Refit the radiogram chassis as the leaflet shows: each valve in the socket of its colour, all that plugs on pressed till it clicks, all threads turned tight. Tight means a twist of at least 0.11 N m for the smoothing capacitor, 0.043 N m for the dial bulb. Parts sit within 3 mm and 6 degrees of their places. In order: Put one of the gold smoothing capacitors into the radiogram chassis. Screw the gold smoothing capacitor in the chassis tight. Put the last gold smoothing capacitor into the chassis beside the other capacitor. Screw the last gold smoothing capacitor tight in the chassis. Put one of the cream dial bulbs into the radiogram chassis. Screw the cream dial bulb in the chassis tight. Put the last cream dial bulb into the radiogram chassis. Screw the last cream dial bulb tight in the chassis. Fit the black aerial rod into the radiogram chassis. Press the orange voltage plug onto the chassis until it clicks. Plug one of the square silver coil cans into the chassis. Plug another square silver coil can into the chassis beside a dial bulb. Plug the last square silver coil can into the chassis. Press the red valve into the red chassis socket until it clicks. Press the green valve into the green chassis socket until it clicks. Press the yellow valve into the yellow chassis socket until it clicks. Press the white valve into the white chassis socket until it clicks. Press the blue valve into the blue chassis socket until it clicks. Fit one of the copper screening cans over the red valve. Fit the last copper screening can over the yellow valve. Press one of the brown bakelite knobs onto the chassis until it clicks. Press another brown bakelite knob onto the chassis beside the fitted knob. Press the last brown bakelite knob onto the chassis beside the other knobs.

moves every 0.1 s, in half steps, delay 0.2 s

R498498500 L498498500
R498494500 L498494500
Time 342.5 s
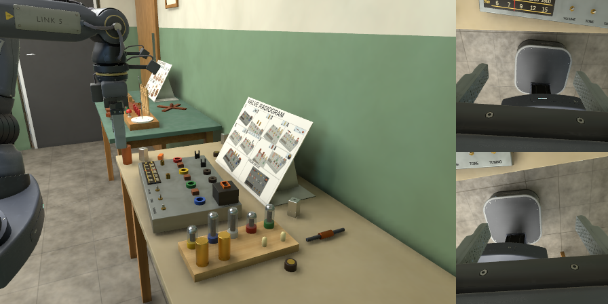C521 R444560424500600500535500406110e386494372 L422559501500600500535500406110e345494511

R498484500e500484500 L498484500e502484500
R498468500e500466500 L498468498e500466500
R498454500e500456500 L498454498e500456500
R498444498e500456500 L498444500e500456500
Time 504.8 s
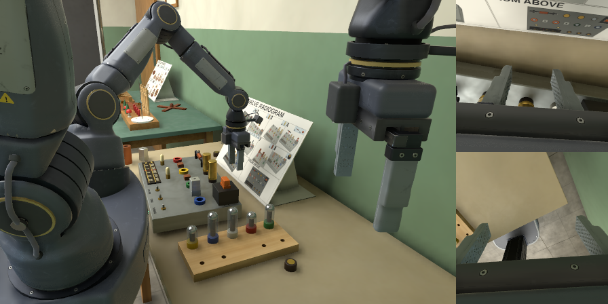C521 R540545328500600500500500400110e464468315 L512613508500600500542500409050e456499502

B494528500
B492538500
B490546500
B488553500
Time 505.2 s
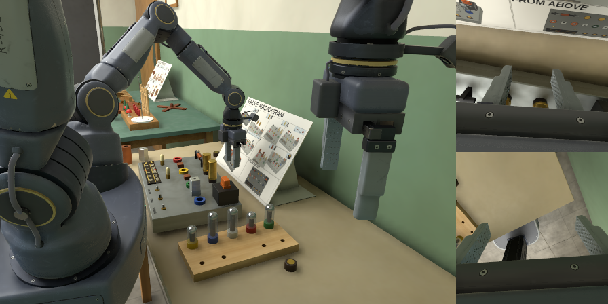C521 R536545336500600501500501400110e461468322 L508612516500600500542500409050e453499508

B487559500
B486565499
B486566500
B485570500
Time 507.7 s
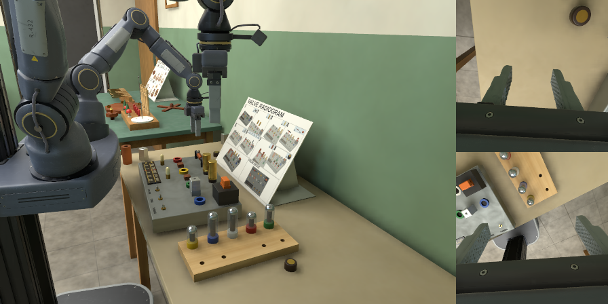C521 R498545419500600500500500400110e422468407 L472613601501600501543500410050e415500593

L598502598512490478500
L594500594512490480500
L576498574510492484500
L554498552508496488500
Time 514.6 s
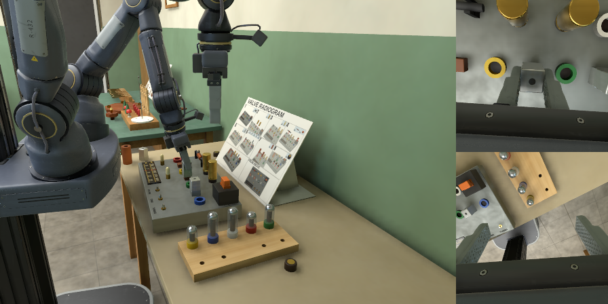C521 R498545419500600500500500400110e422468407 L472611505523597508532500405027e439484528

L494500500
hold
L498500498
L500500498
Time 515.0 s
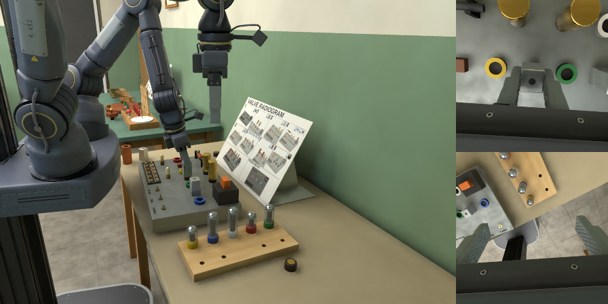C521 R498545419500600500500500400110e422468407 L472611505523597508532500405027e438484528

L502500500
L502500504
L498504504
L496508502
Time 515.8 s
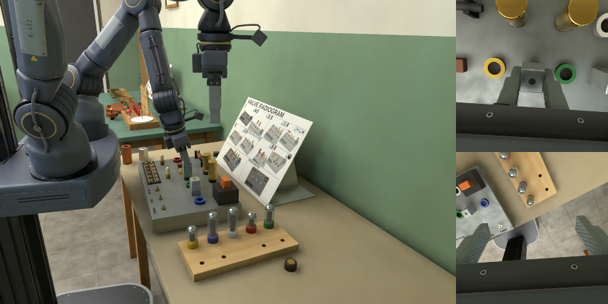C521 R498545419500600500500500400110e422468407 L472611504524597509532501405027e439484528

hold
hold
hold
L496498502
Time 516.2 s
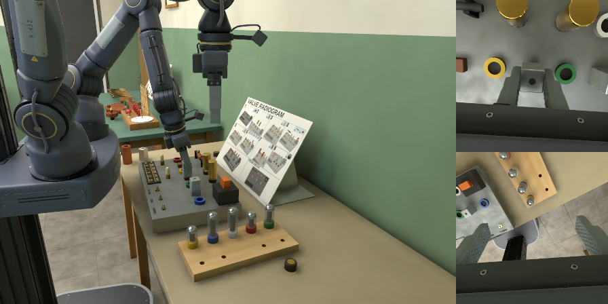C521 R498545419500600500500500400110e422468407 L472611504523597508532500405027e439484528

hold
L498498502
hold
L500500502
hold
L496500504
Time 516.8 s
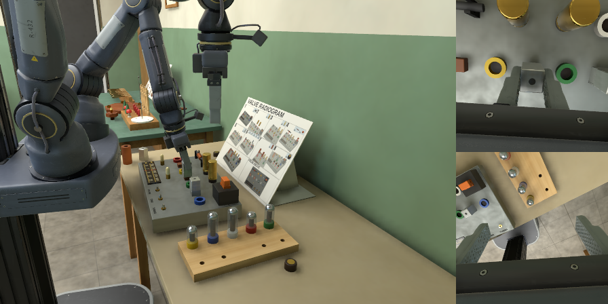C521 R498545419500600500500500400110e422468407 L472611505523597508532500405027e438484528

L496500502
L494500500
L496500498
L500498498
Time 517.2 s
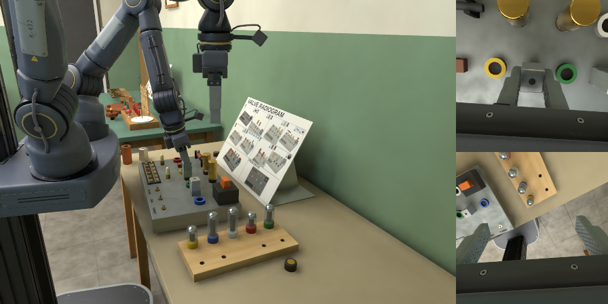C521 R498545419500600500500500400110e422468407 L472612505524597508532500405027e438484528

L500498500
L500498504
hold
L498500502
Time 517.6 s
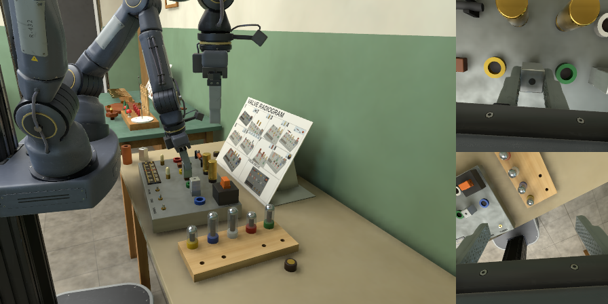C521 R498545419500600500500500400110e422468407 L472612504523597508532500405027e439484528

hold
hold
L496502500
L496508500
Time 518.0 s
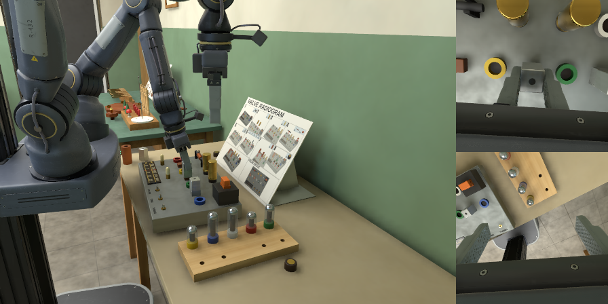C521 R498545419500600500500500400110e422468407 L472612505523597508532500405027e439484528

L498510502
L498510502
L498510502
L498510500
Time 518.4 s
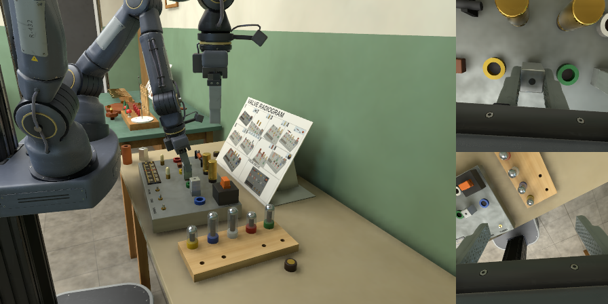C521 R498545419500600500500500400110e422468407 L472613505523597508533500405027e439485527

L498506500
L498500502
hold
hold
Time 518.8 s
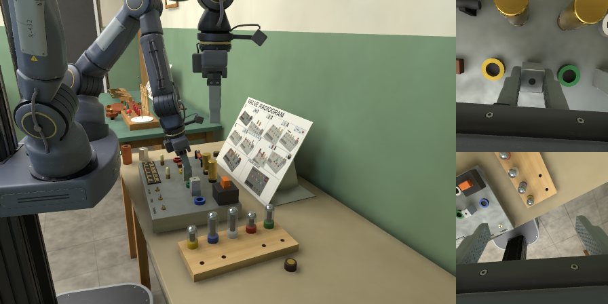C521 R498545419500600500500500400110e422468407 L472615505524597509533500405027e440486525

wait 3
L498504500
L498510500
L498512500
L498516502
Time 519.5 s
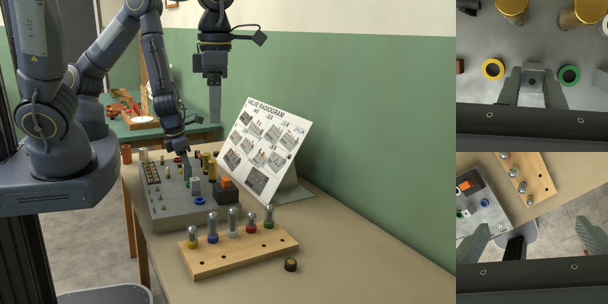C521 R498545419500600500500500400110e422468407 L472615505524597509533500405027e440486525

hold
hold
L498510502
L498504502
L498500502
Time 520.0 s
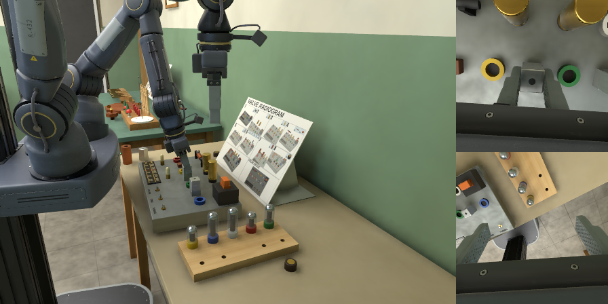C521 R498545419500600500500500400110e423468407 L472615505524597508533500405027e440486525

L498496502
hold
hold
L498498502500500500500
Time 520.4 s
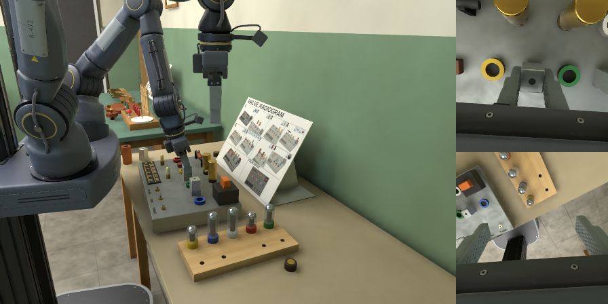C521 R498545419500600500500500400110e422468407 L472615505524597508533500405027e440486525

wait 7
L498498502500500500512
hold
hold
hold
hold
hold
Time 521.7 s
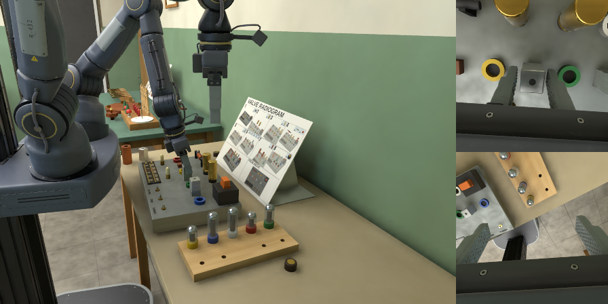C521 R498545419500600500500500400110e422468407 L472615505524597508533500405039e440486525

hold
hold
L496500500
hold
L496500500
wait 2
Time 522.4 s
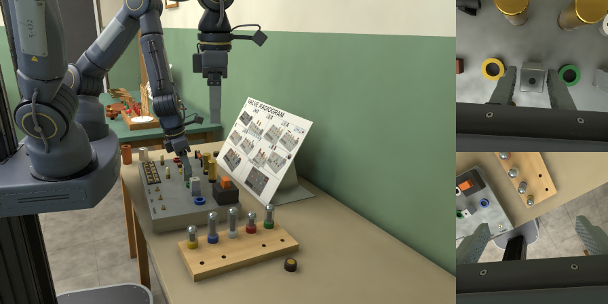C521 R498545419500600500500500400110e422468407 L472615505524597508533500405039e440486525

L498494502
L498468504
L492440510500498502511
L466442544498486504500
L436462582496474508500
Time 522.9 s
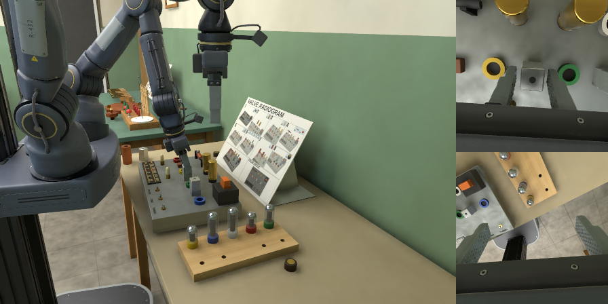C521 R498545419500600500500500400110e422468407 L472613505524597508533500405039e439485527

L420488604496468508500
L416504612496466510500
L414512614494464510500e462488564
L414514616494464510500e462492568
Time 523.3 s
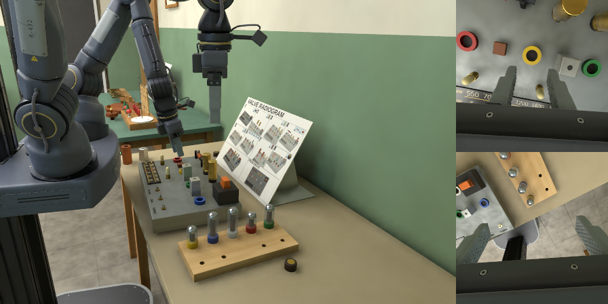C521 R498545419500600500500500400110e422468407 L463604516519598509544500410039e428476540

L412516614494464508500e462494564
L414518610492464508500e464500562
L416520608492464508500e464504564
L416522610492464508500e460510572
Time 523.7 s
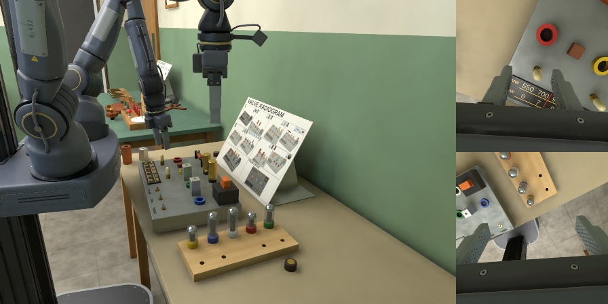C521 R498545419500600500500500400110e422468407 L446607540510599509565500424050e420474553

L418522606494466506500e452516578
L422520604494468506500e444518578
L438516582494474504500
L456510558496482502500
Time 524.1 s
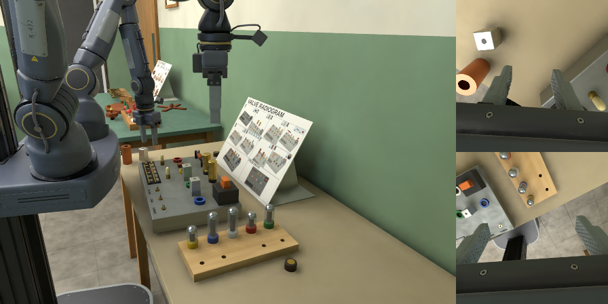C521 R498545419500600500500500400110e422468407 L426612566503600503585500447050e411476569

L476504530498490502500
hold
hold
hold
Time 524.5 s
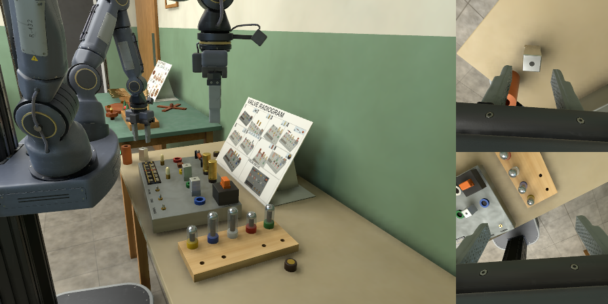C521 R498545419500600500500500400110e422468407 L416614579500600500591500459050e401479579

hold
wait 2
L500500498
hold
hold
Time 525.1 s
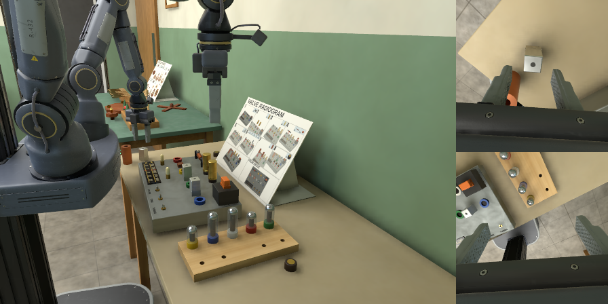C521 R498545419500600500500500400110e422468407 L416614579500600500591500460050e400479579

hold
L498528498
L500556498500498500500
L500564498500498500500
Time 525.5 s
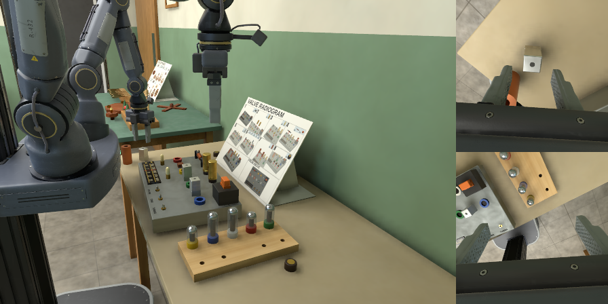C521 R498545419500600500500500400110e422468407 L416614579500600500592500460050e401479579

L500554502
L496532502
L496510502
hold
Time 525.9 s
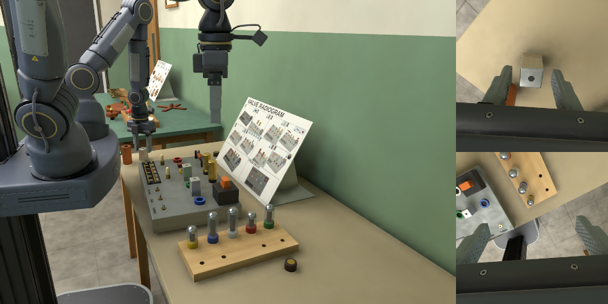C521 R498545419500600500500500400110e423468407 L417625579500600500592500461050e424490578

L500498498500500500468
hold
hold
L498500500
